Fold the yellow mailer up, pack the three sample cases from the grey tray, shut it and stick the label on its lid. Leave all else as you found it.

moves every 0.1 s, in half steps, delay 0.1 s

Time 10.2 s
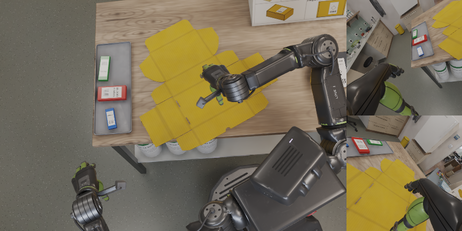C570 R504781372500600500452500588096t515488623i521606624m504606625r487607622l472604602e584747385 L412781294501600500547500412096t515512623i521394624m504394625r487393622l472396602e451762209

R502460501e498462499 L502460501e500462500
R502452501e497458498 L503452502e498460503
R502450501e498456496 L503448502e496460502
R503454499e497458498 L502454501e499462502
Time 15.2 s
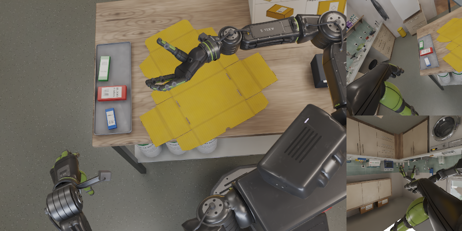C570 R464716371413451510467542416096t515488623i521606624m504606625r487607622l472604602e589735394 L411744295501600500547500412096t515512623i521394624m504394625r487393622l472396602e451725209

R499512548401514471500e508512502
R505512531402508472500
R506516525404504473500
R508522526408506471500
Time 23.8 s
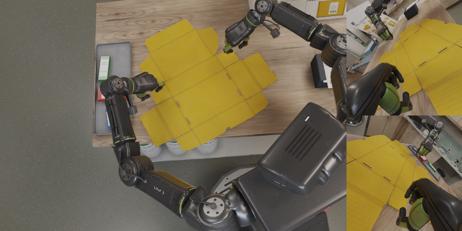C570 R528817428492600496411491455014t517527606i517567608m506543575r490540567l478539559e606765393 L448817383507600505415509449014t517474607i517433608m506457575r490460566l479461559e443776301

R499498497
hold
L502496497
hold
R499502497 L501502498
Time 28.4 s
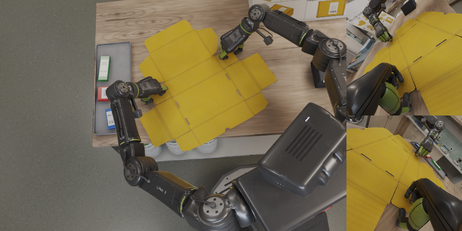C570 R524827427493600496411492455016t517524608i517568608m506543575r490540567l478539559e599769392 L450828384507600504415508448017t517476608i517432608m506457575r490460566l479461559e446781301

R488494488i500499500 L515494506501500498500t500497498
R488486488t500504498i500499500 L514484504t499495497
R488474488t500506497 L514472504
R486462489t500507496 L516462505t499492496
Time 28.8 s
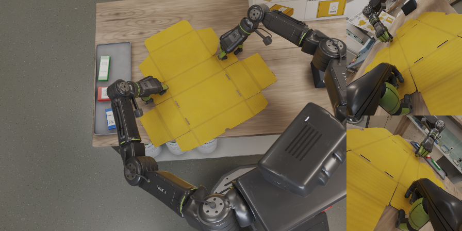C570 R523826427493600496411492455019t517521609i517568608m506543575r490540567l478539559e600768392 L451826384507600504415508448019t518478608i517432608m506457575r490460566l479461559e445780301

R480456486500500504500t500509495 L521458508504502498500t499491496
R475456483498500508500t500510495 L528458512504502493500t499491495
R468460479494498510500t500510495 L532462517505500491500t500490496
R465466477493498512500t500510495 L535468519506500490500t500490496
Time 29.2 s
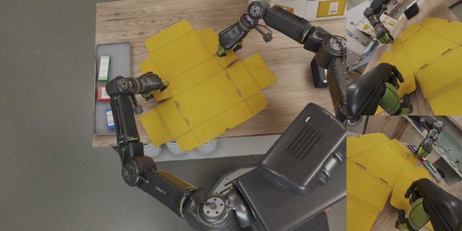C570 R521817425490599496411489455017t517523606i517568608m506543575r490540567l478539559e601766393 L454817385509599506415511448017t517476605i517432608m506457575r490460566l479461559e445778302

R461474475493498512500t501509498 L539476521507502488500
R460482477493500512500 L539482521508502486500
R461486475492500514500t501503502e484504500 L539486521508500486500t500498502
R461490475492500514500t500500503 L542488520508500486500t500501503
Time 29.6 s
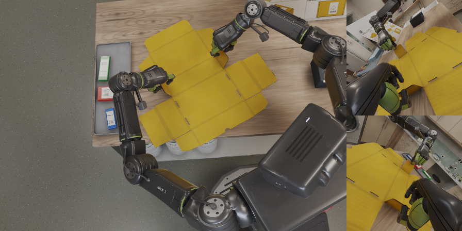C570 R512811421481598490413479456007t518533601i517568608m506543575r490540567l478539559e599766393 L461811390518598512416522449008t517467602i517432608m506457575r490460566l479461559e447780304

R461496475495500513500t500497503 L542496520508500486500t500503503
R464502474494500515500t500495503 L540504519508500486500t500504503
R464510474492500514500t500495503 L540510519507500488500t500505503
R465516477493500512500t500495503 L538518518507500488500t500505503
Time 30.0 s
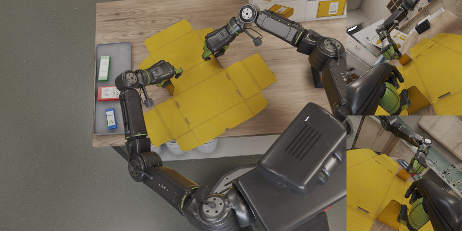C570 R504811416471595485416468457010t517531604i517568608m506543575r490540567l478539559e595770391 L470811395528594517419533451009t517469604i517432608m506457575r490460566l479461559e451783306

R468522479497500510500t500496502 L535524516506500490500t500505503
R472528481498500508500t500496502 L531528514t500504502
R479532485t500497501 L524532510t500503501
R487532490 L515532506t500502500
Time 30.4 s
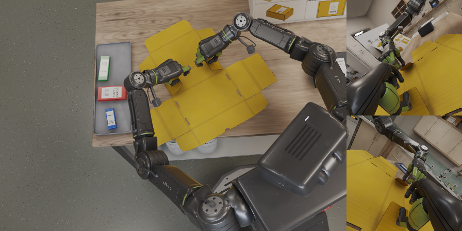C570 R496817412465592482418461458015t517526607i517568608m506543575r490540567l478539559e590775389 L478817399533592520421539452015t517474608i517432608m506457575r490460566l479461559e455787308

R496530495 L506532501
R501528498 L499526497
R502516497t500500499 L499514497t500500499
Rt500501499 Lt500499499
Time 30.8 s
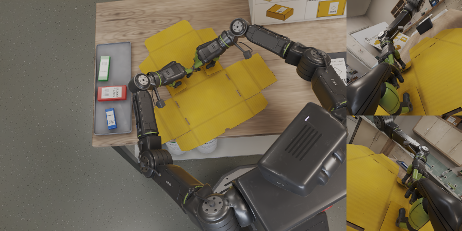C570 R495823411465592482418461458015t517525607i517567608m506543575r490540567l478539559e588778387 L478823400533592520421539452016t517475607i517433608m506457575r490460566l479461559e457788309

L501502498
L501502498
Lt501499500
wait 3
L501500498501500498500
hold
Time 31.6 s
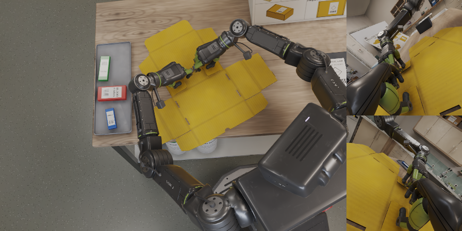C570 R495823411466592483418461458014t517526606i517567608m506543575r490540567l478539559e588778387 L478823400533592520421539452014t517474606i517433608m506457575r490460566l479461559e457788309

Rt501501501
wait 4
Rt500501500
hold
Rt500501499 Lt500499500
hold
hold
R502482497 L502480497e491492499
R504462498e510480511 L500460496e485486498
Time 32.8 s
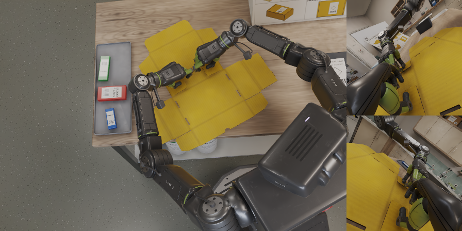C570 R496823411466592483418462458014t517527606i517567608m506543575r490540567l478539559e589777388 L478823400533592520421539452014t517474606i517433608m506457575r490460566l479461559e456788308

R511452504 L491452492
R524456510t500499500 L480456486
R531464514499500502500 L472464481501500498500
R535472519498500503500 L467472478502500497500t500501500
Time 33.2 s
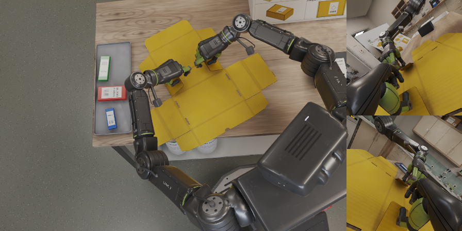C570 R499814413465592482418461458014t517527606i517567608m506543575r490540567l478539559e594773390 L475814398533592521421539452014t517473606i517433608m506457575r490460566l479461559e452785306

R542480520498500503500 L463482476502500497500
R544484519498500503500 L460486474502500497500
R547472511500500500500 L467472466500500500500
R550460497502500497500 L475458455498500503500
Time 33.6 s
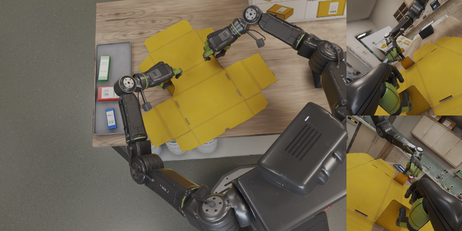C570 R508810417463591481419458459014t517526606i517567608m506543575r490540567l478539559e601772391 L467810393535591522422542453014t517474606i517433608m506457575r490460566l479461559e448784301

R568474480507500488500e571478505 L484474430494502510500
R583502461509500480500e587480498 L490502408489500519500
R591516452511500478500e589482490 L493518398485500521500e465500414
R588520450509498480500 L496520400487500518500
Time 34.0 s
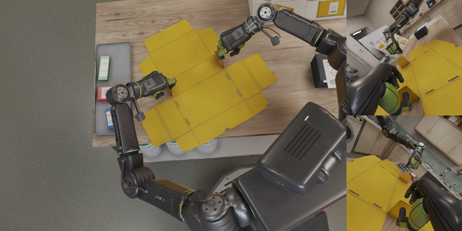C570 R523807412473595487415470457014t517526606i517567608m506543575r490540567l478539559e620767390 L463807376525595517419530450014t517474606i517433608m506457575r490460566l479461559e440784285

R577526441507500483500 L512528405490500513500
R562532427505500487500 L528534410493502508500
R557536420504498489500 L540538410495502504500
R553538418503500490500e557490474 L541538411498500503500
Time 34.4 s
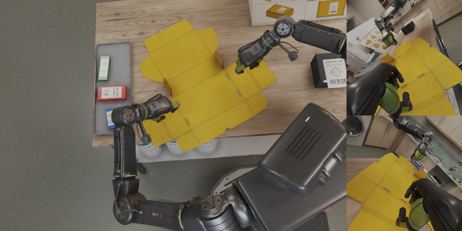C570 R540814399485599493412483455014t517526606i517567608m506543575r490540567l478539559e636766385 L466814355516598510416519449014t517474606i517433608m506457575r490460566l479461559e438785265

R553538418503500490500 L543538412498500503500
R551536421503500490500 L540538417
R533532448 L525534445499500502500
R514530476501498498500 L511530474
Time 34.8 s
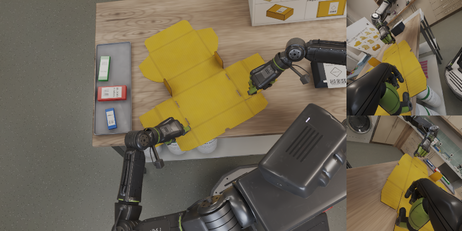C570 R551822382492600496411491455014t517526606i517567608m506543575r490540567l478539559e646764379 L474823337514599509416516449014t517474606i517433608m506457575r490460566l479461559e438783248

R503526495 L504526493
R500520500 L501520498
L500508500
R502500497 L501500498
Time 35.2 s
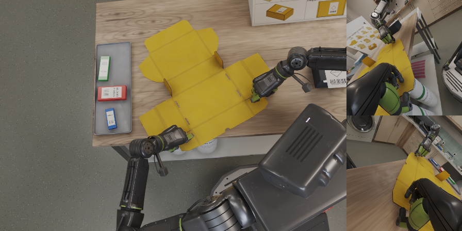C570 R552828381492600496412491454014t517526606i517567608m506543575r490540567l478539559e646766379 L475828336513599509416516449014t517474606i517433608m506457575r490460566l479461559e439784248

hold
hold
hold
R500502500
R500506500
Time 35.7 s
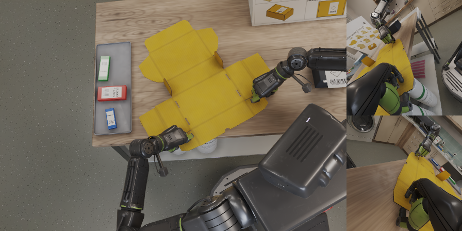C570 R552828380492600496412491454014t517526606i517567608m506543575r490540567l478539559e646766379 L475828336513599509416516449014t517474606i517433608m506457575r490460566l479461559e439784248

R501498498
hold
hold
hold
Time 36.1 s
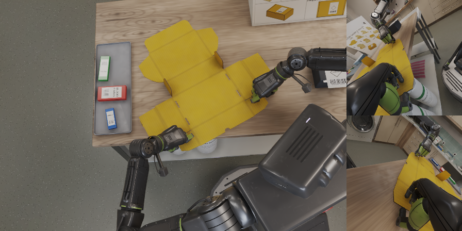C570 R552828380492600496412491454014t517526606i517567608m506543575r490540567l478539559e646766379 L475828336513599509416516449014t517474606i517433608m506457575r490460566l479461559e439784248

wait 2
R495500497 L506498501
R488500493501502498500 L511498504
R486500489i500501500 L511498504498502499500
R488500488i500502501 L512498503t500499500
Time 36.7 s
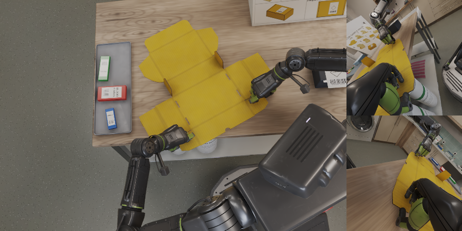C570 R550828380493600497411492455016t517524607i517567607m506543575r490540567l478539559e645767380 L476828336513599508415515449016t517475607i517433608m506457575r490460566l479461559e439785249

R488500488t500502500 L512500503500500500500
R487500487t500503499i499500500 L514500504
R487496487t500504498i500497499m500500499r500500499 L514494504t500496499
R488490488t500508497i501494498m500500497r500500497l501501498 L514488504500500500500t499495498
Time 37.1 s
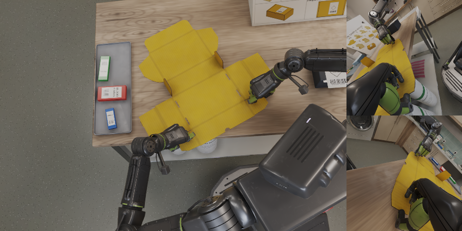C570 R549827379493600497411493455019t517521609i517568608m506543574r490540566l478539559e644767380 L477827337512599508415515449018t517478608i517433608m506457575r490460566l479461559e439785249

R488480488t500513495i501492497 L514478504498500503500t499493497
R487468490t500506498i500502501m500500501r500500501l500500501 L516468505497500505500t499492496
R485460486498498503500t500507497 L522460506t499490495
R480456483496498507500t500509496 L527458509t500489494
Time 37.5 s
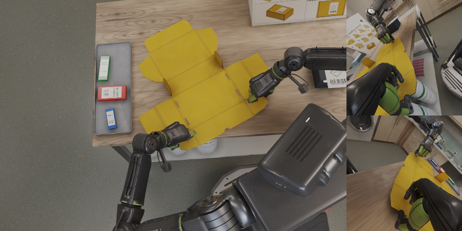C570 R548822379493600497411492455020t517520610i518566607m506543574r490540566l479539559e644765381 L477821337508599506415510448020t517480609i517433608m506457575r490460566l479461559e438783252

R472458481495500509500t500510494 L531460514501502494500t500488494
R467464478493500512500t500511494 L536466517504502489500t500487495
R460472474492498514500t499511495 L540474519506500485500
R460482474492498514500t500508497 L539482521506500485500
